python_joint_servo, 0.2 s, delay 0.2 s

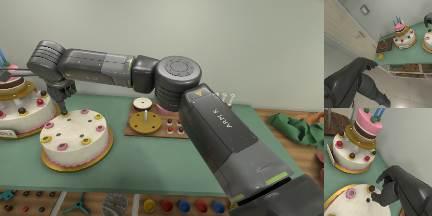R joints 110 11 -98 61 -108 69 -121, 692 -42 125, 0 0 -100, 100 -7 0, 17, tips 15 25 124, 15 69 126, 7 43 72, -10 40 64, -22 39 58. L joints 149 65 -97 94 96 -94 29, 462 373 356, 0 0 -100, -100 0 0, 96, tips 15 12 123, 21 -106 124, 4 -106 125, -13 -107 122, -28 -104 102. Torso joints 196. Base. Head -35 30. Camera 142 -49 475, 63 -50 -59, -57 -82 8
right.servo_j([1.924, 0.191, -1.716, 1.057, -1.883, 1.208, -2.115])
right.gripper.move(0.017)
right.move_thumb(0.015, 0.025, 0.124)
right.move_index(0.015, 0.069, 0.126)
right.move_middle(0.007, 0.043, 0.072)
right.move_ring(-0.010, 0.040, 0.064)
right.move_little(-0.022, 0.039, 0.058)
left.servo_j([2.596, 1.139, -1.701, 1.639, 1.675, -1.649, 0.498])
left.gripper.move(0.096)
left.move_thumb(0.015, 0.012, 0.123)
left.move_index(0.021, -0.106, 0.124)
left.move_middle(0.004, -0.106, 0.125)
left.move_ring(-0.013, -0.107, 0.122)
left.move_little(-0.028, -0.104, 0.102)
torso.move(0.196)
base.move(0.000, 0.000, 0.000)
head.move(-0.608, 0.519)

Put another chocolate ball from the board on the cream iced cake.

right.servo_j([2.011, 0.526, -1.775, 1.511, -1.921, 1.287, -1.898])
right.move_thumb(0.015, 0.024, 0.124)
right.move_middle(0.007, 0.043, 0.073)
right.move_ring(-0.010, 0.040, 0.066)
right.move_little(-0.021, 0.039, 0.060)
left.servo_j([2.598, 1.138, -1.700, 1.637, 1.676, -1.651, 0.497])
